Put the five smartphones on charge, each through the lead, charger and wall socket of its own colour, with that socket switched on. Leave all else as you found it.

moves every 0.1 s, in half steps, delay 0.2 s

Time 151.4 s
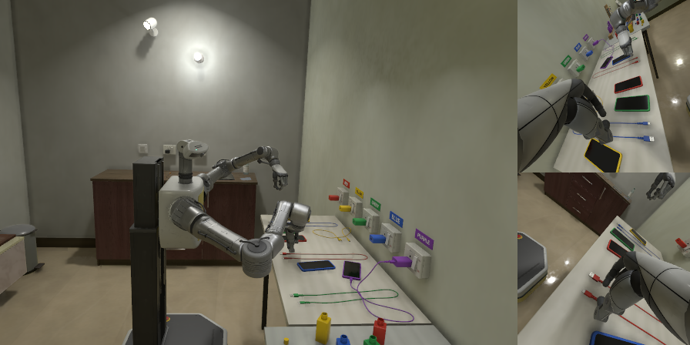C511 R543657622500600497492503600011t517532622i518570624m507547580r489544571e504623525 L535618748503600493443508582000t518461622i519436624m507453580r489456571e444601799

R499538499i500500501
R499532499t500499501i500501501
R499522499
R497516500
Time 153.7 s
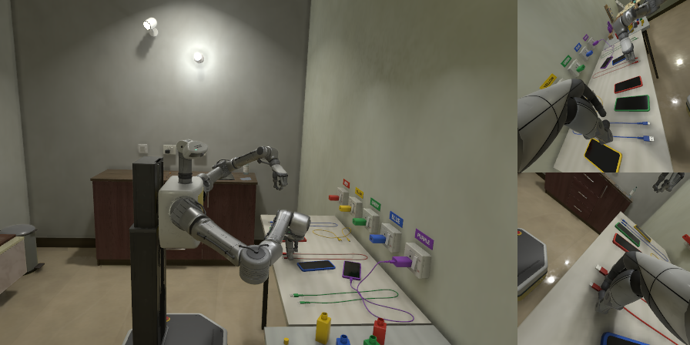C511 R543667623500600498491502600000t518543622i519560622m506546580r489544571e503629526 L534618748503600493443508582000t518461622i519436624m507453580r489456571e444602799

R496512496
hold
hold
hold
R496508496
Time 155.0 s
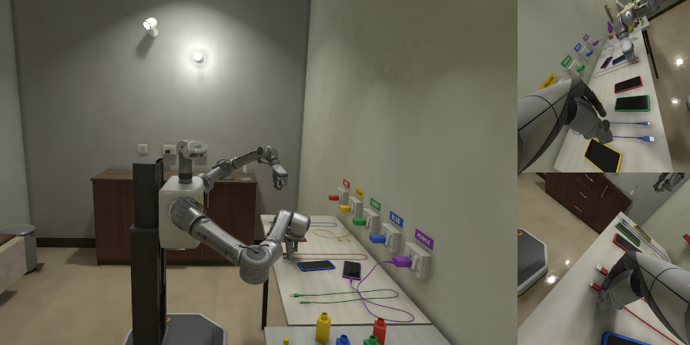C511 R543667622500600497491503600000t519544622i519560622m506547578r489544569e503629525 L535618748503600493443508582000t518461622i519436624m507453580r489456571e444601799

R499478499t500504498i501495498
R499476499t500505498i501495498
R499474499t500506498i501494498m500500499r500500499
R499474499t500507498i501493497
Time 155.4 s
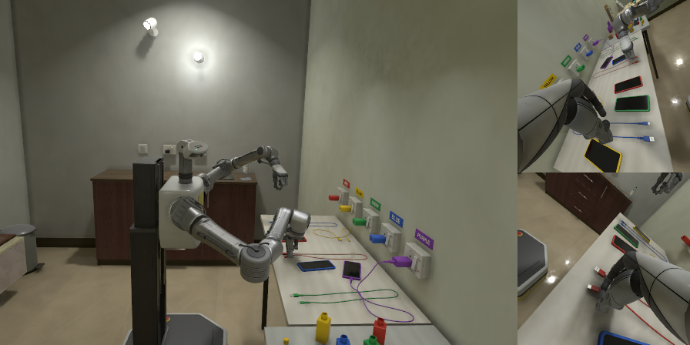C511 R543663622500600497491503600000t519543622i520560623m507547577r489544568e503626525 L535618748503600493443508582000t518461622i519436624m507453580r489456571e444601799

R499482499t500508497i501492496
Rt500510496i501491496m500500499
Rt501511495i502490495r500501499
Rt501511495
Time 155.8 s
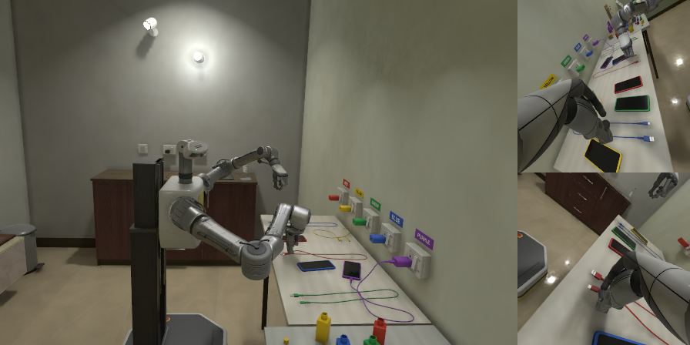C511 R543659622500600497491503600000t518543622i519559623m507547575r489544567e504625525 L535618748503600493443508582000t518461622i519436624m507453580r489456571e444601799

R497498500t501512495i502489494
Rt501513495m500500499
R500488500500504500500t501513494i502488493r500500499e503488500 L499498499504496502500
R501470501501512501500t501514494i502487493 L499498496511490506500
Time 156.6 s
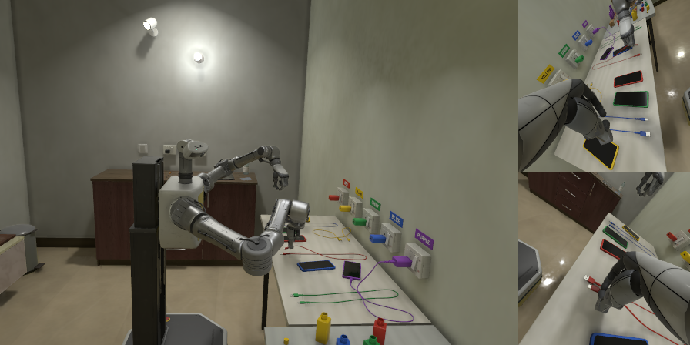C511 R544650625496600498513503599000t519544623i519559623m507547574r489545566e505619525 L535618748491599506434490574000t518461622i519436624m507453580r489456571e451599797

R528456561504580507500t502518492i503483490 L506500495531466534500
R532470568505580509500t502518491i503482489m500500499 L504500496525472531500e565480468
R532480574507580507500t502519490 L502498496517482522500e541474477
R532486574508580506500t502520490i504481488
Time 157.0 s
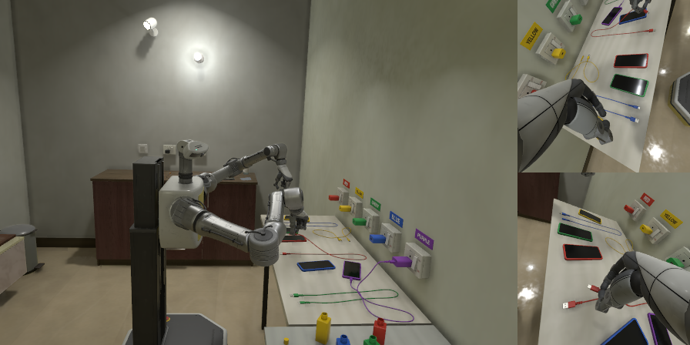C511 R550640637489599504565504576000t519544623i519559623m507547573r489545565e512614534 L535618748463591521425458551000t518461622i519436624m507453580r489456571e465596791

R532492574508580503500t502521489r500500499
R532496574510580502500t502521489i504480487
R532500577510580502500t502522488i504479486m500500499
R530502575508580500500t502522488r500501499
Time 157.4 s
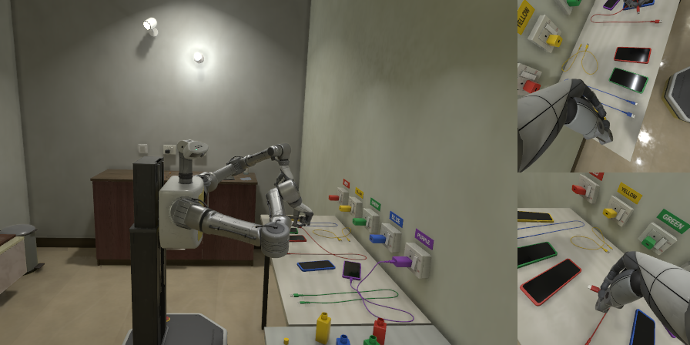C511 R557638653490598517596505527000t519544623i520559623m507547572r489545564e522615553 L535618748459588523425453547000t518461622i519436624m507453580r489456571e467593790

R530502575509580498500t502523487i504478485e530496626
R529504577510580496500t502524487e524458622
R529506577510580496500t503524487i505477484m500501499e515420621 Le506504497
R527506575509580495500t503525486i505476483e503402629
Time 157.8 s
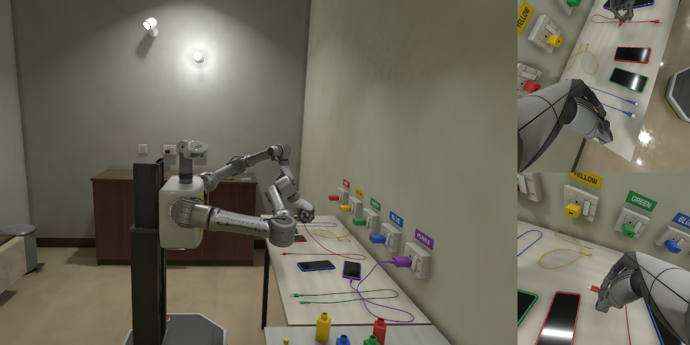C511 R565639670503596526595506470000t519544623i520559623m507547571r489546563e529611578 L535618748459588523426453547000t518461622i519436624m507453580r489456571e467593790

R525508566507574493500t503526485e492416626
R520514552505562493500t503527485i506475482r500500499e487460614
R513512532503542494500t503527484m500500499e489494580
R504508513t503528484i506474481
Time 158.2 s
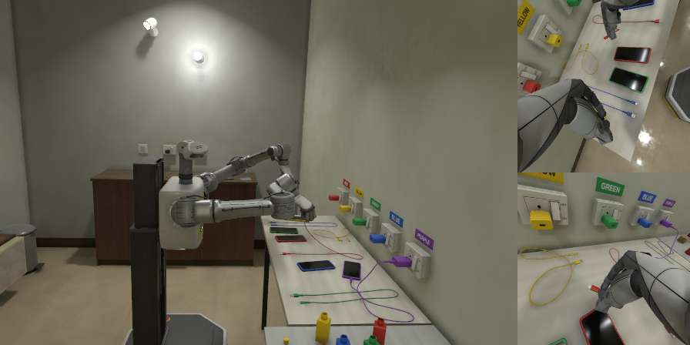C511 R571641684520595525567505426000t519544623i519559623m507548571r489546563e528596603 L535618748459588523425453547000t518461622i519436624m507453580r489456571e467593790

Rt503528483i506474480
Rt503529483i506473480
R497498497500500500500t503530482i506473479 L497498500
Rt504530481m500500499r500501499
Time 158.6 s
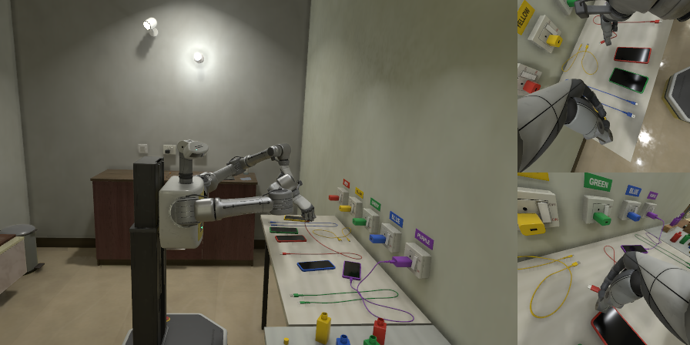C511 R572642686523594524561505421000t519544623i520559623m507548570r489546562e527596607 L535618748459588523425453547000t518461622i519436624m507453580r489456571e468594790

Rt504531481i507472478 B499502499
Rt504531480i507471477 B496506494
Rt504532480i507471476 B492512487
Rt504532479 B488520479
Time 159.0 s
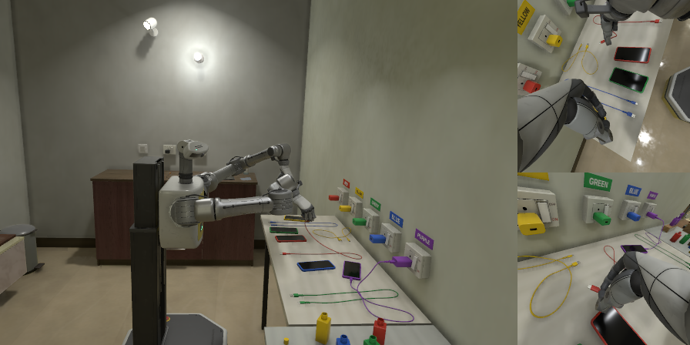C511 R572642686523594524561505421000t519544623i519559623m507548569r489547561e526596608 L535618748459588523426453548000t518461622i519436624m507453580r489456571e467594790

Rt504533479i507470475m500501499 B484527473
Rt504533479r500500499 B480533466
Rt504533479 B476539460
Rt504532479 B474544455
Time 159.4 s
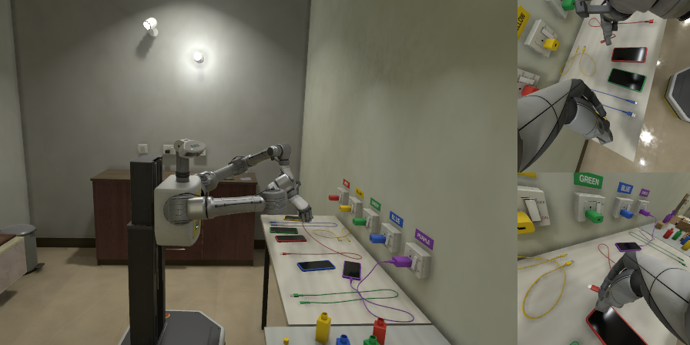C511 R567642683525594522554505416000t519545622i520559623m507549568r489547561e516596609 L535618748461588526430453554000t518461622i519436624m507453580r489456571e471594796

Rt504532479 B472549451
Rt504532479 B469553446
Rt504532479 B467557442
Rt504532479 B466560440
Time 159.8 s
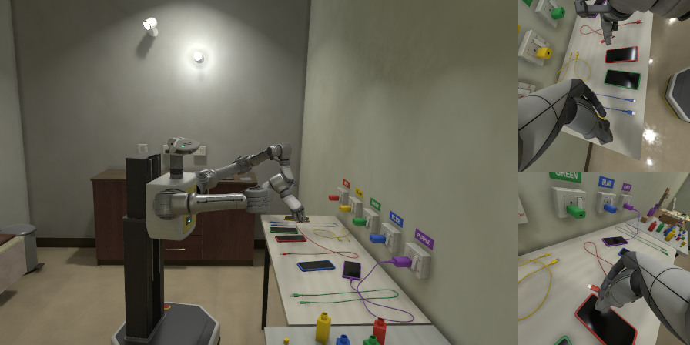C511 R558642679528594518542505409000t519545622i520559623m507549568r489547560e496596613 L536618748465588532438453563000t518461622i519436624m507453580r489456571e479594804

Rt504532479 B465562438
Rt504532479 B464563436
Rt504532479 B464564436
Rt504532479 B465563437
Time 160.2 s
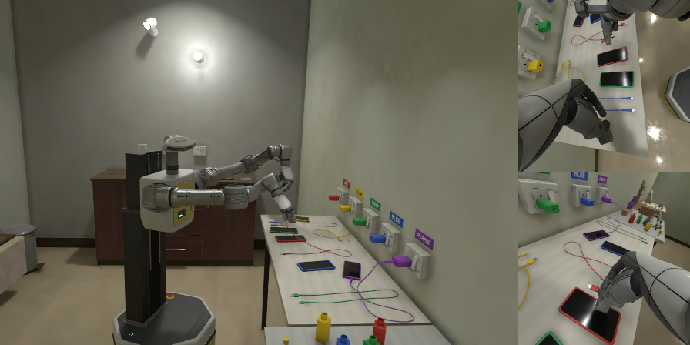C511 R545642677531594513524505403000t519545622i520559623m507549568r489547560e473596622 L536618748472588537451453573000t518461622i519436624m507453580r489456571e491594814

Rt504532479 B465561438
Rt504532479 B466559440
Rt504532479 B468557442
Rt504532479 B470553446
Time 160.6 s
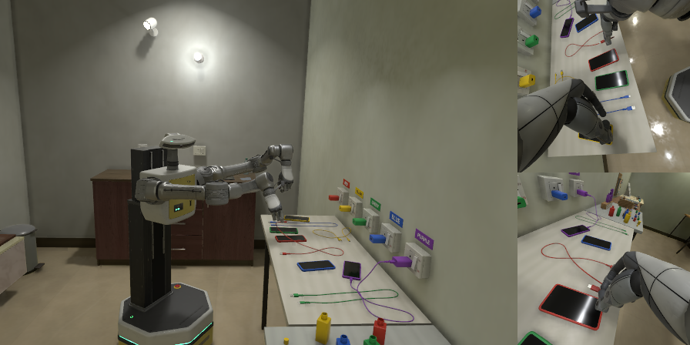C511 R533642676533594507506505400000t519545622i520559623m507549568r489547560e452596636 L537618748479588542465453581000t518461622i519436624m507453580r489456571e505594820

Rt504532479 B472549451
Rt504532479 B474543456
Rt504532479 B477538461
Rt504532479 B480532467
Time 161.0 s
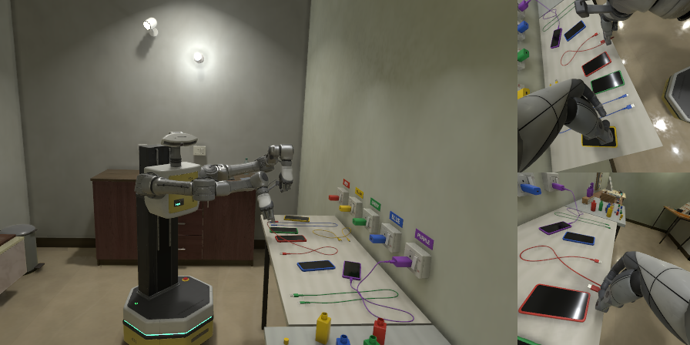C511 R523642677533594502491505401000t519545622i520559623m507549568r489547560e437596650 L538618748486588545478453585000t518461622i519436624m507453580r489456571e517594824

Rt504532479 B485526473
Rt504532479 B489519480
Rt504532479 B493512488
Rt504532479 B496505495
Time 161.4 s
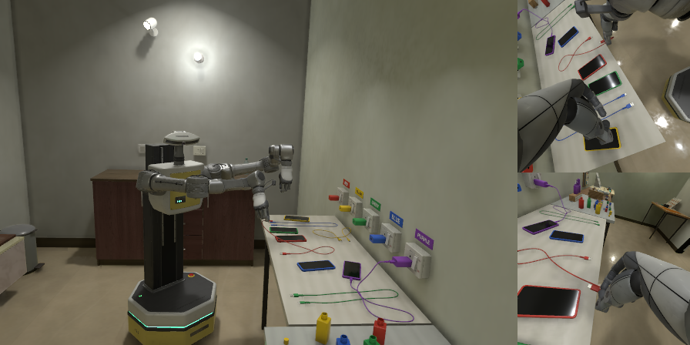C511 R517642679533594499483505402000t519545622i520559623m507549568r489547560e429596658 L538618748489588546485453587000t518461622i519436624m507453580r489456571e524594825

Rt504532479
Rt504532479
Rt504532479
Rt504532479
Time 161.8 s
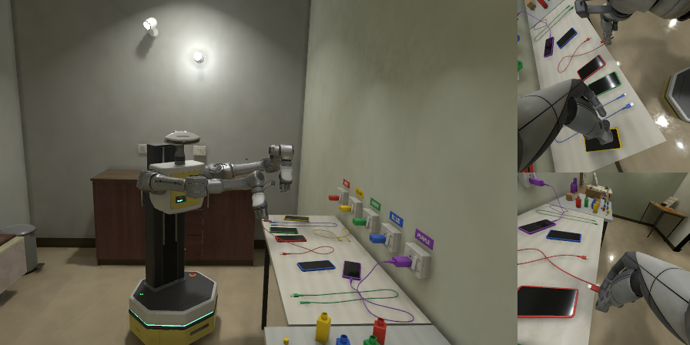C511 R517642678533594499482505402000t519545622i520559623m507549568r489547560e428596659 L538618747490588546486453587000t518461622i519436624m507453580r489456571e524594825

Rt504532479
Rt504532479i507469474
Rt504532479
R497498500t504532479
Rt503532479
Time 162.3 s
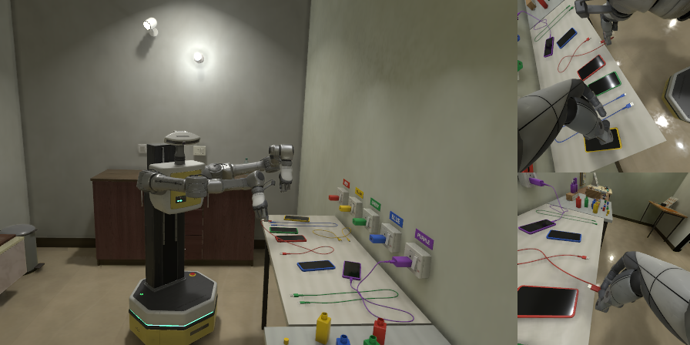C511 R517642679533594499482505402000t519545622i520559623m507549568r489547560e428596659 L538618748490588546486453587000t518461622i519436624m507453580r489456571e524594826

Rt503532479
R497506500t503532479 L499502493
R499526499t503532479 L507514478
R499552496t503532479 L519528456
R499578496t503532479 L530544432
R500584497t503532479e507548502 L535556417
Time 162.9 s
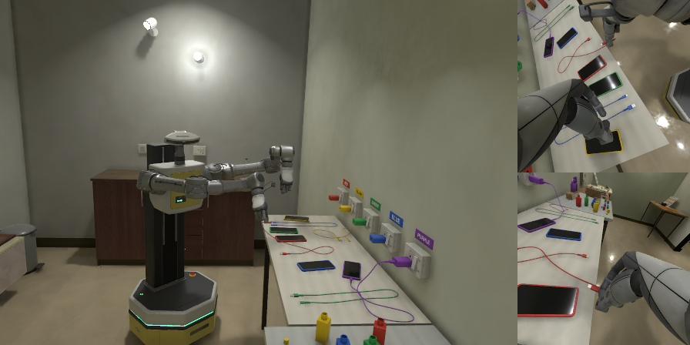C511 R517648678533594499482505402000t519545622i520559623m507549568r489547560e429600659 L540621743490588546486453587000t518461622i519436624m507453580r489456571e526596821

R499568499t503532479 L539560408
R499540499t503532480 L539560408
R497514500t503532480 L539562408499500499500
Rt503532480 L539562408
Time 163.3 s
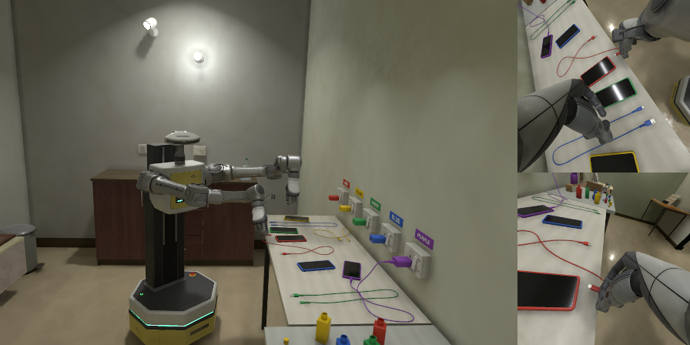C511 R518663678533594499482505402000t519545622i520559623m507549568r489547560e429608659 L549634724489588546486453587000t518461622i519436624m507453580r489456571e528603803

Rt503532480 L540562407
R497498500t503532480 L539560408
Rt503532480 L536558414
Rt503532480 L531548427
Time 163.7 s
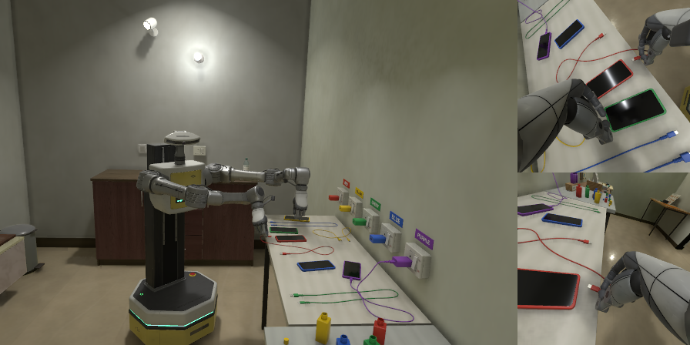C511 R517663678533594499482505402000t519545623i520559623m507549568r489547560e429608659 L558647705488588546486452587000t518461622i519436624m507453580r489456571e526609781

Rt503532480 L521534446499500496500
Rt503532480 L513520467
Rt503532480 L504508486
Rt503532480
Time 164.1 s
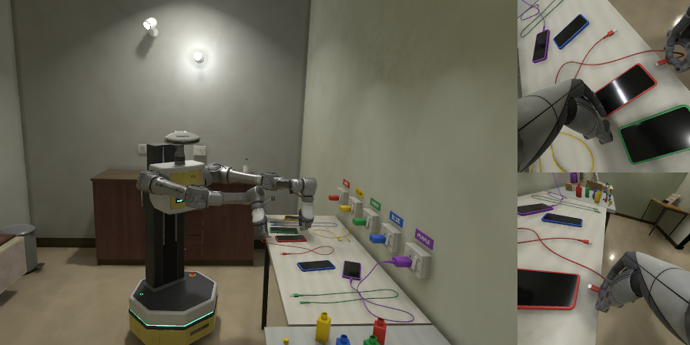C511 R517663678533594499482505402000t519545623i520559623m507549568r489547560e429608659 L564656693488588546485452587000t518461622i519436624m507453580r489456571e521611765

Rt503532480
Rt503532480
Rt503532480
Rt503532480
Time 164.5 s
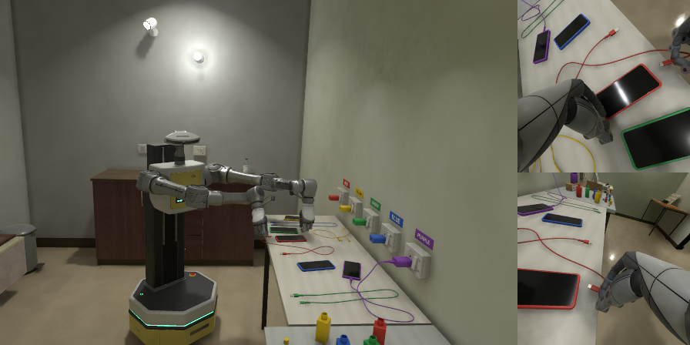C511 R517663678533594499482505402000t519545623i520559623m507549568r489547560e429608659 L564656692489588546485453587000t518461622i519436624m507453580r489456571e521611764

Rt503532480 L497496500
R496498498t503532480
Rt503532480
Rt503532480
Rt503532480
Rt503532480
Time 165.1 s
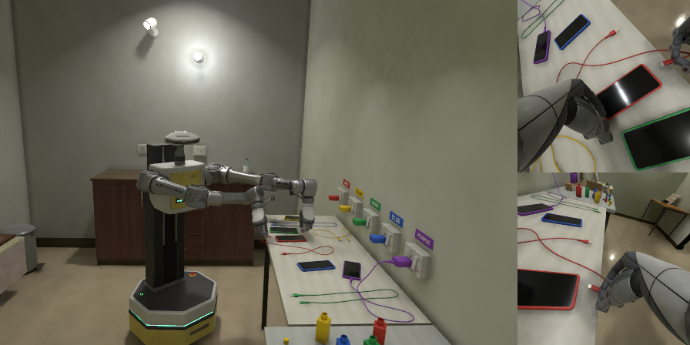C511 R517663678533594499482505402000t519545623i520559623m507549568r489547560e429608659 L564656692489588546485453587000t518461622i519436624m507453580r489456571e521611764

Rt503532480
R500500500500498500500t503532480 L496502501
R506506503501498501500t503532480 L496514501
R510510505503498503500t503532480 L496524501
R512512505503498503500t503532480 L496526501
R511510503501498501500t503532480 L496524501
R507504502501498501500t503532480 L496524501
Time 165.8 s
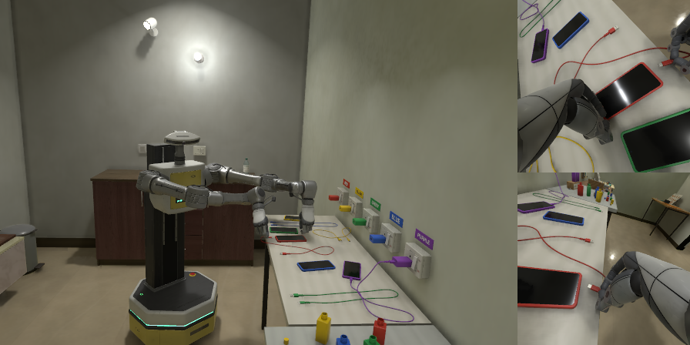C511 R519665678532595501483506402000t519545623i520559623m507549568r489547560e430609661 L564660692489588546485453587000t518461622i519436624m507453580r489456571e521613765

R504500502t503532480 L497526500
R506498503t503532480 L496526501
R508500503t503532480 L496530504e496510496
R506500503t503532480
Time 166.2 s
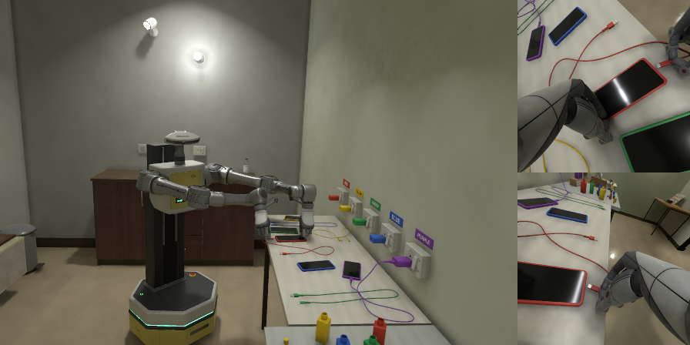C511 R521666679531595502484507401000t519545623i520559623m507549568r489547560e431610663 L564663692490589545485454588000t518461622i519441622m507453580r489456571e521615765

R501500504499496499500t503532480 Li498492504
R501500501500486500500t503532480 L497524508506500503500i498490505
R502500496500476500500t503532480 L495524510i498488506
R500498492500470500500t503532480i508469473e479494471 Li497487506
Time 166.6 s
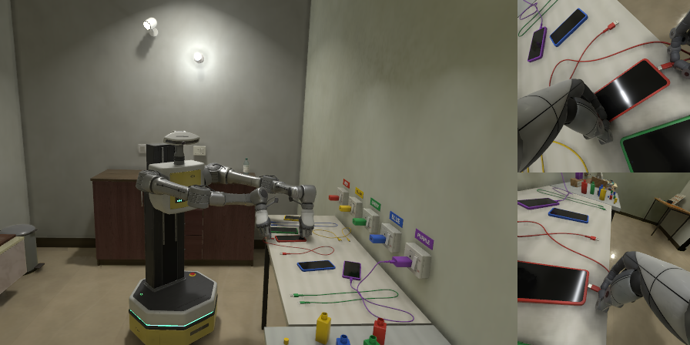C511 R522666680531595502487506401000t519545623i519560623m507549568r489547560e431610663 L564664691490590543485456588000t518461622i520444620m507453580r489456571e521615765

R502498490500468500500t503532480 Li497485506
R503498492501468499500t503532480 Li497484507
R505498493501474499500t503532480 Li497483507
R504498496500486500500t503532480 Li497482507
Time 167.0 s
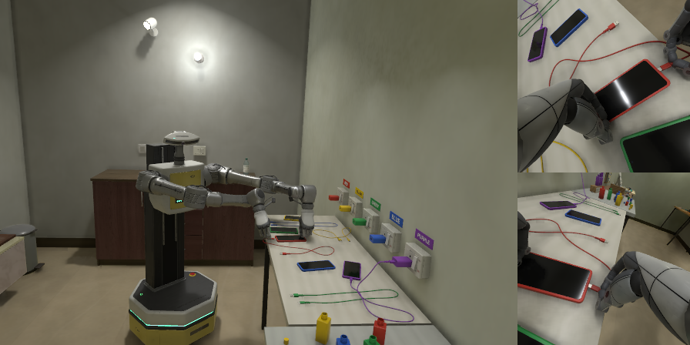C511 R522666678529595508508506400000t519545623i519559623m507549568r489547560e427609656 L564664691490590543485456588000t518461622i520443621m507453580r489456571e521615765

Rt503532480 Li497482506
Rt503532480 Li497481506
R504500502t503532480 Li497480506
Rt503532480 L495528507i496480506
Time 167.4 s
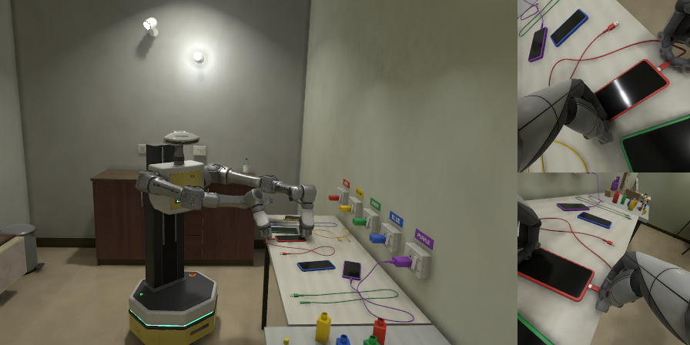C511 R522666677528595511517506402000t519545623i519559623m507549568r489547560e425609655 L564664692490590543485456588000t518461622i520442622m507453581r489456571e521615765

R504500502501498499500t503532480 L497536506i496479507
Rt503532480 L497542506i496478507
R508500500500498500500t503532480 L495542507i496477507
R513500502t503532480 Li496475507
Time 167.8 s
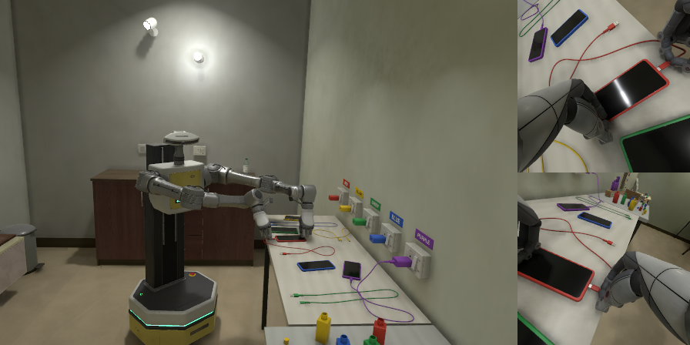C511 R522666678529595511518507402000t519545623i519560623m507549568r489547560e425609654 L564664691490590543484456589000t518461622i520443622m507453581r489456571e521615765

R515500502t503532480 Li496473507
R517500504t503532480e511492512 Li495472508
R518500505t503532480e512494513 Li495471508
R517500504t503532480 Li495470508
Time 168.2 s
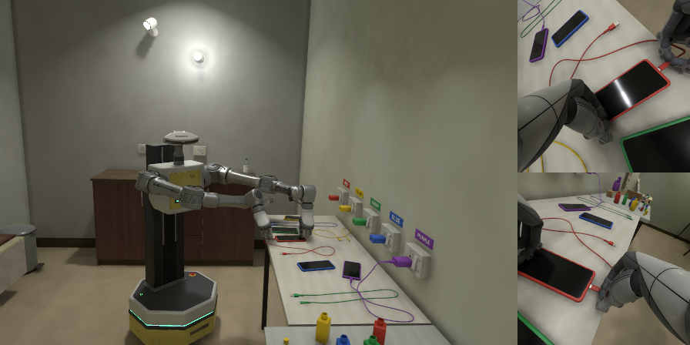C511 R523666677528595511518506402000t519545623i519559623m507549568r489547560e426609656 L564664691490590542484457589000t518461622i520443622m507453580r489456571e521616765

R514500504t503532480 Li495469508
Rt503532480 Li495468508
Rt503532480 Li495467508
Rt503532480 Li495467508
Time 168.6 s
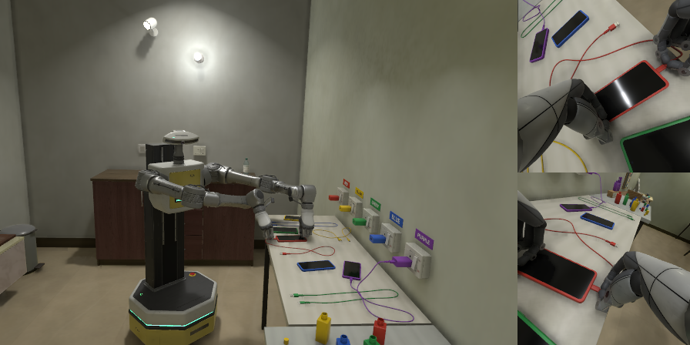C511 R524666678528595511518506402000t519545623i519559623m507549568r489547560e427608657 L564664691490590542484457589000t518461622i520442622m507453581r489456571e521615765

Rt501522488i505477484 Li495467508
R503498500t500505498i501494497 L495538510
R497498500t500499500i500501500 L495534510
L497526508
R496500498t500499500i500501500 L497516508
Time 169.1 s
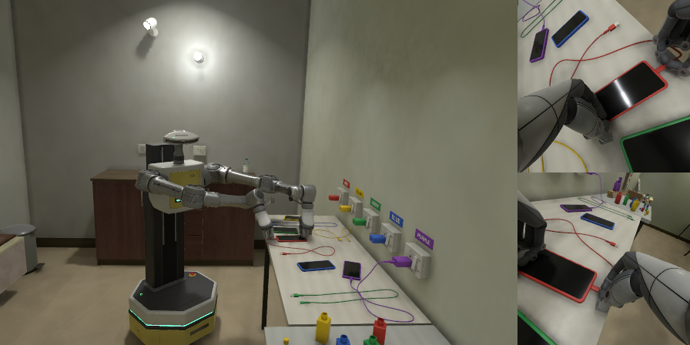C511 R524666678529595512518506402000t519544623i519560624m507549568r489547560e426608656 L564664691490590542484457589000t518461622i519441622m507453581r489456571e521615765

R496500498t500498500i500501500 L497508506
R493498498t499496500i499504500 L497498506
R489486497t499491500i499508500m500499504r500498504 L497488503
R483472496500498500500t499492500m500498508r500499506 L497476503i496478504
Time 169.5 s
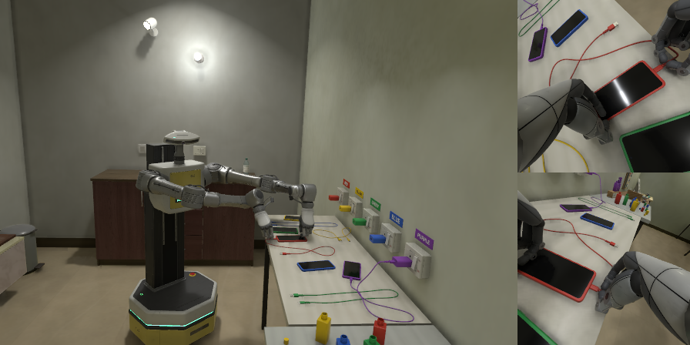C511 R524666678529595511518506402000t518542623i519562623m507549568r489547560e426608655 L564662692489589544485455588003t518461622i518432625m507453581r489456571e521614765

R476458495500494500500i499503500m500498508r500499506 L496458501i497486502
R473454494499486501500m500500506r500499506 L491440511499502499500i499496501
R479462500498466504500i500499500m500500502r500498505e472472472 L475432541489508497500i502517497
R488476508498444507500m500500502e466474469 L462434575480514496500i504523495
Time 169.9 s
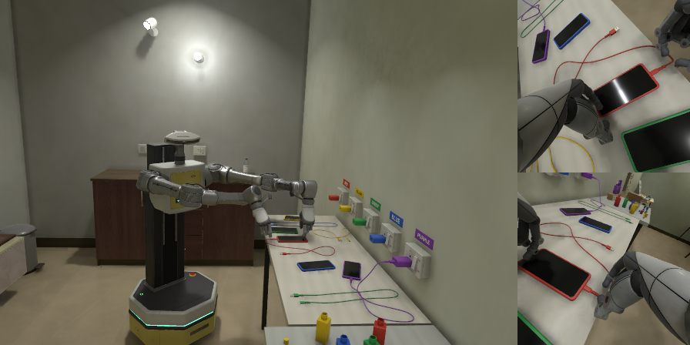C511 R520659676528595512523506403008t517534623i518569624m507547577r489545568e422604651 L564654693490589545486454588012t518461622i515412630m507453581r489456571e522610766

R494484514495432507500m500500502 L454436595476516497500i503518495e532502649
R491488517495428507500m500500502 L451436601475518499500i502509497e519494650
R488492516494426505500m500500502 L450436602473520500500e505494649
R485496516496426504500 L448436604472522501500e494492643
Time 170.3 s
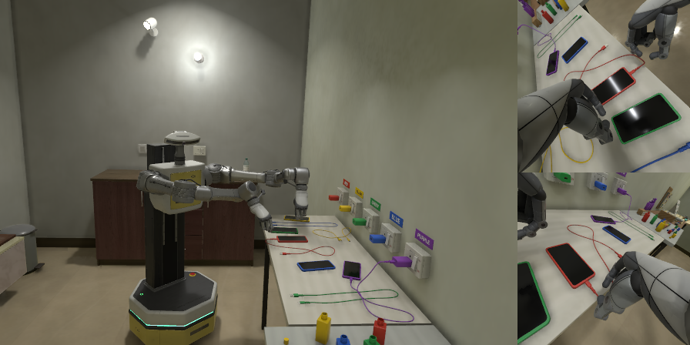C511 R517655679515597519563505423007t517534623i518568624m507547579r489543571e415598644 L556641710498595530495470595001t518461622i519435624m507453580r489456571e528609797

R486496518494426503500 L450436602471522504500e482482638
R488496519494426503500 L450436602471520504500e472480633
R489498521493424501500 L449436605471520504500e462472628
R488500522492424500500 L452440600473520506500
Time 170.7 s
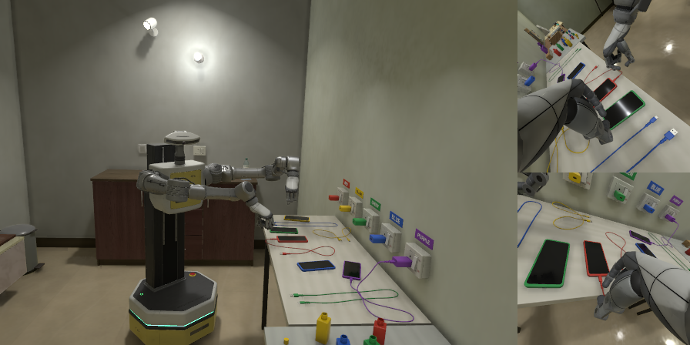C511 R514654683501598518594505467007t517534623i518568624m507547580r489543571e410596640 L545628730501600509510491599000t518461622i519436624m507453580r489456571e525606828

R488496519493426498500 L460448584477518507500
R485500519493428498500 L470462562484512506500
R486500521493426498500 L484478530493506504500
R486500521493426495500
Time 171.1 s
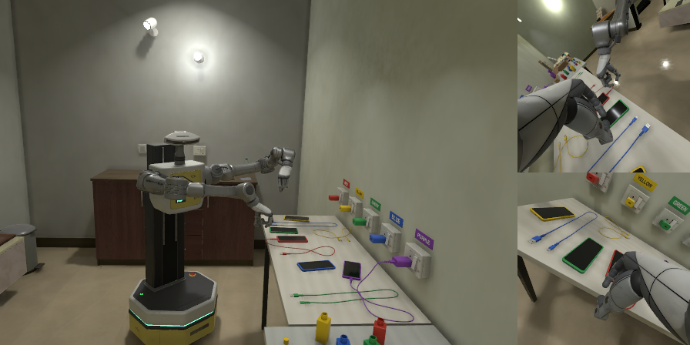C511 R511654687494599510598504520007t517534623i518568624m507547580r489543571e409595640 L537617747499600492522508597000t518461622i519436624m507453580r489456571e514598851

R486500521495426494500
R485500522495426494500
R482496522495426494500
R482498522495428494500
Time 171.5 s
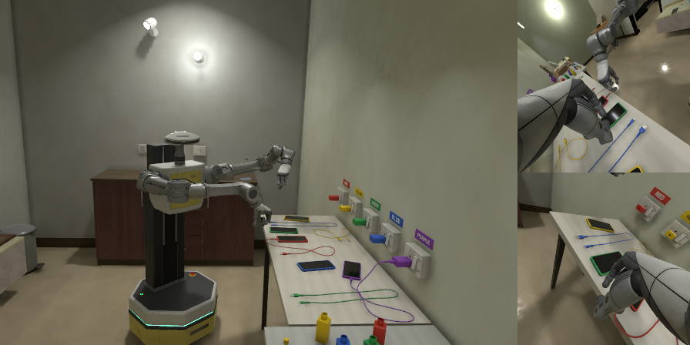C511 R509654691494600502573503568007t517534623i518568624m507547580r489543571e412599642 L537617748498600492523509597000t518461622i519436624m507453580r489456571e514598852

R485500516496438493500
R489500512499456496500e522512521
R494498505499478499500
L496498501
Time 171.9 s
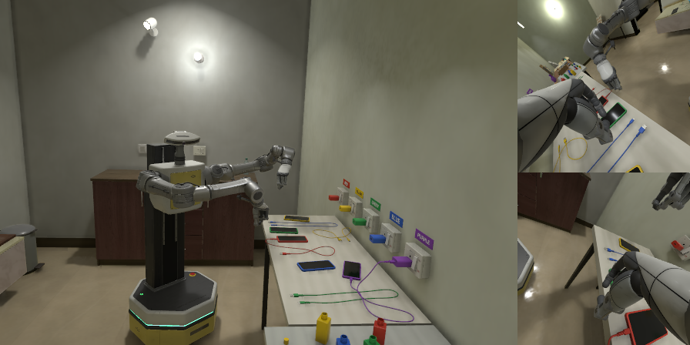C511 R507654695499600498537502593007t517534623i518568624m507547580r489543571e417604646 L537617748498600492523509597000t518461622i519436624m507453580r489456571e514597852

R496500501
hold
R497500500500500500500 B501499502
B505497511
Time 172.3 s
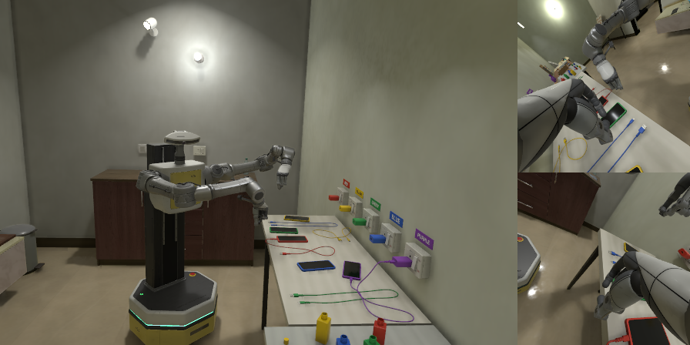C511 R506654695499600498535502594007t517534623i518568624m507547580r489543571e417604646 L536617748498600492523509597000t518461622i519436624m507453580r489456571e514597852

B511492526
B518487541
B525483554
B529481564
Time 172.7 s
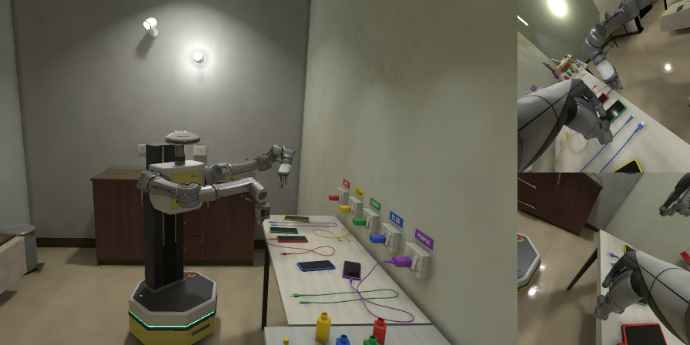C511 R513654700500600498528502596007t517534623i518568624m507547580r489543571e427604645 L539617755499600491516509598000t518461622i519436624m507453580r489456571e509597856

B531479570
B532479571
B531480568
B527482560
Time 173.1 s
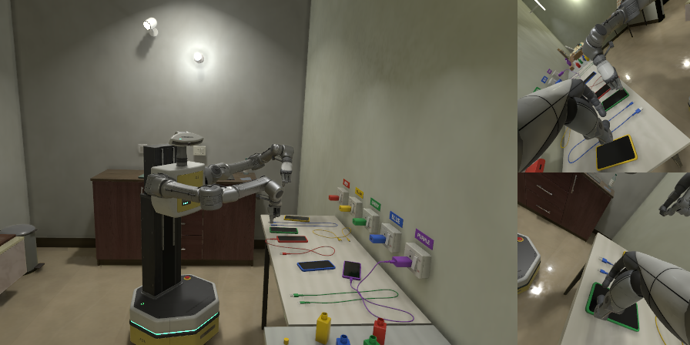C511 R529654713500600498508502600007t517534623i518568624m507547580r489543571e456604643 L544617772500600491496509600000t518461622i519436624m507453580r489456571e494597866

B522485550
B516489536
B508493520
hold
